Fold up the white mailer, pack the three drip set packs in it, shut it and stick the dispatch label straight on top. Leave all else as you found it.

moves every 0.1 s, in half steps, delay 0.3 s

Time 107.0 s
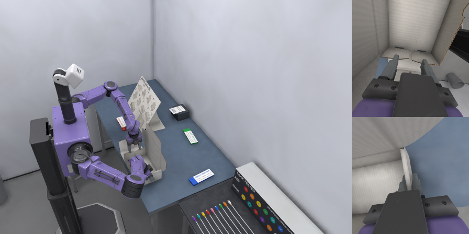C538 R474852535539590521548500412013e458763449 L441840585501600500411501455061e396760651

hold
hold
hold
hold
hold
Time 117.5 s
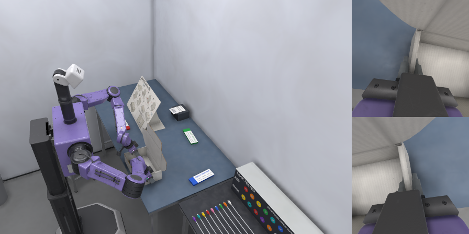C538 R474855534537591519547500412013e459764450 L447853587540589521547500412013e401767647

hold
hold
L500532503500500503509
L500536503
L500534503500500500509
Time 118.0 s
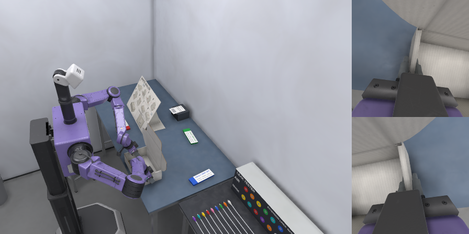C538 R474855534537591519547500412013e459764450 L447854587540589521547500412013e401768647

L501528504
hold
hold
hold
R504500502502500496507 L501510504502500496507
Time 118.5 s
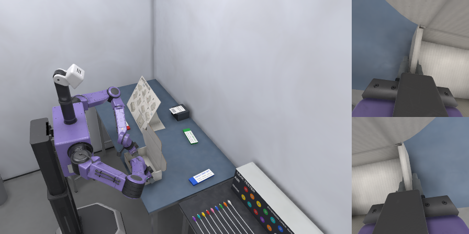C538 R474855534537591519547500412013e459764450 L447855587537591520547500412014e401768646

R504498502 L502500503e497504502
R507494509502502499500 L510494513502504499500e490498510
R515492522500506500500 L521492527500506500500e484496515
R523494538498510501500 L539492548500510500500e474488526
R531496555497514502500 L552494566498512501500e468486531
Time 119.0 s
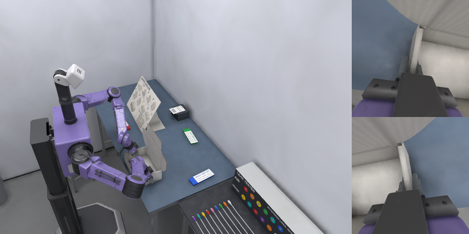C538 R474855534537591520547500412014e459764450 L447855587537591520547500412014e401768647

R537498565498516501500 L565496579500514500500e468482531
R539500568498516501500 L568498582500514500500e470488526
R534504562498514501500 L561502574502512499500
R527506550500512500500 L550506560502510499500
R518506532 L531506539
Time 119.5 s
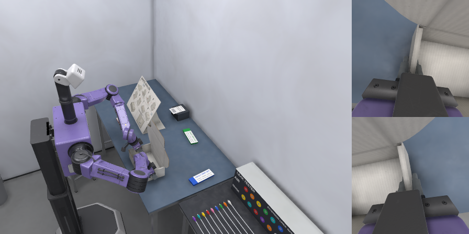C538 R479854542538591517541499409014e462764457 L455854596538591517541500409014e396766651

R508504517500504500500
hold
hold
hold
hold
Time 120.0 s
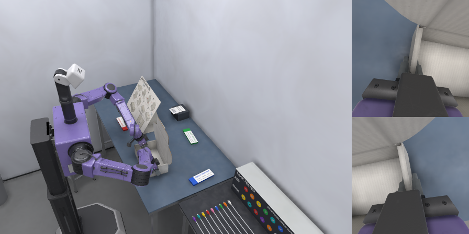C538 R484855549539591514536499407014e464765468 L462855605538591514535500406013e393765654

R501496502500500500518 L502496503502500499518
R500488500 L501488502
R493464498e499484486 L494462499
R485436494e497474477 L485438494
R478414492 L480414491
R473402488 L473404488
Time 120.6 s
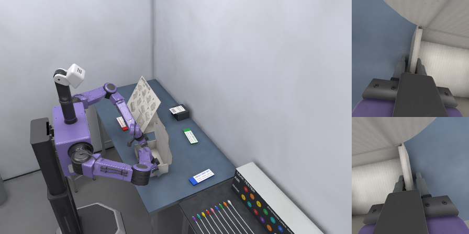C538 R484855550539591514536500407032e464764468 L462855606538591515535500406031e393765654

R473400488 L473400488e474450518
R473402483498498501510e490450465 L468404495e468456518
R477414449493486508500e475460430 L447420520499508506500
R482428410487470516515e456472394 L419440549500516510500
R486438373481458521500e436480362 L396456575498522514500
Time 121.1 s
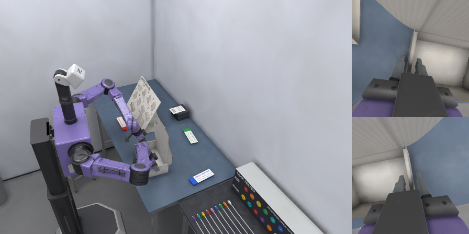C538 R480840548539591514536500407032e464758463 L459840604539591515535500406031e390757657

R488442356480450523509e418490353 L383466588500524516500
R489444348479446525500e407496361 L377470593499526518500
R489444345477446526510e402506374 L377470596499526518500
R491446344477446526500 L378472597499526518500
R489446345477446529509 L378472597499526518500
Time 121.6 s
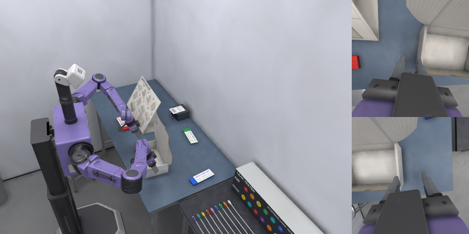C538 R477826533529595513551496414061e456752445 L445828613535593511527502404031e371753665

R489446342477446529500 L377472596499528518500
R490448349478448527500 L377472596499528518500
R493462385483460521500 L377472596499528518500
R496476431 L377472596499528518500
R498490468 L378472597499526518500
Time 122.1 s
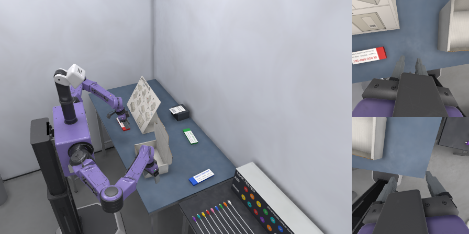C538 R475816504510599506577496437080e437754424 L423823631527596506510504401031e335758668

L378472600499526518500
L376472601501526520500
L376470601502528519500
L375470600502528519500
L375470600499528518500
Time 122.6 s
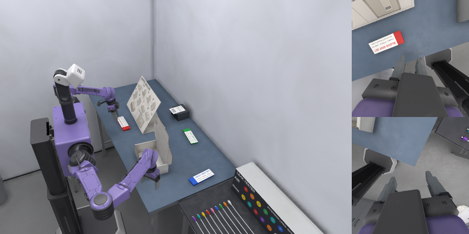C538 R474811490500600500587500451080e430756418 L400817648517599502492503400031e308768655

L373470601499526518500
L380472596499526518500
L408478574
hold
L473494521
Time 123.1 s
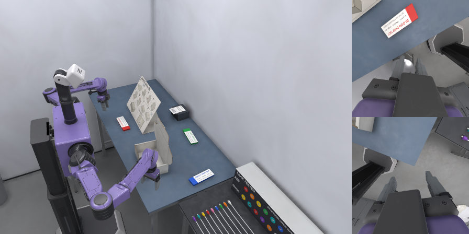C538 R474811490500600500587500451080e430756418 L378811667506600500475502403031e295772643

hold
hold
hold
R500500500 B500500499
B504500491
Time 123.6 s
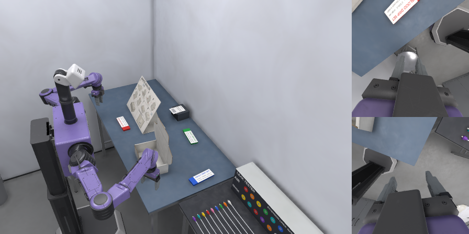C538 R474811490500600500587500451080e430756418 L367809676501600500467500406031e292771640

B510500477
L504500499 B518499458
R506504498 L510500500500502503500 B524499442
B529498431
R502502496 B532498426
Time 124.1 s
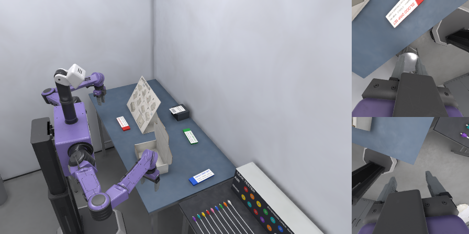C538 R474811486500600500585500448080e429756417 L373809676501600500464500407031e296771642

B533498423
B532498426
L500500500 B528498433
B523498445
B516499461
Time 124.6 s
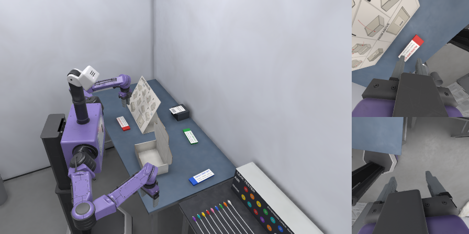C538 R475811463500600500571500429080e414756407 L422809671499600500442500418031e337771656

B509499480
R497498502 L492500503 B508499500
R498498504 B516500518
B525500531
R511504504 L506502501500498500500 B526500531
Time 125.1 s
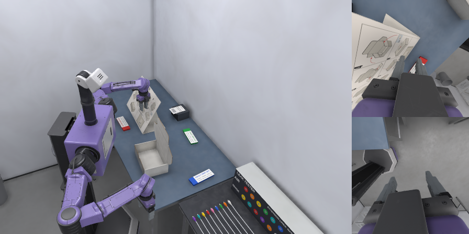C538 R472811448500600500560500420080e402756402 L451809662499600500431499428031e368771661

L508502501 B515500518
R500500500 L499498498
hold
hold
L500500500
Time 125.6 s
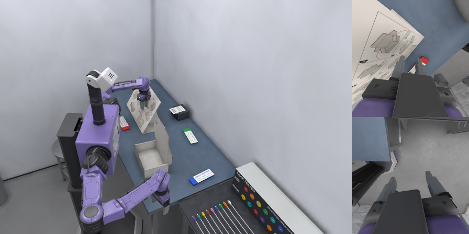C538 R490812456499600500565501424080e421756404 L451809668499600500437499422031e368771659

hold
hold
hold
hold
hold
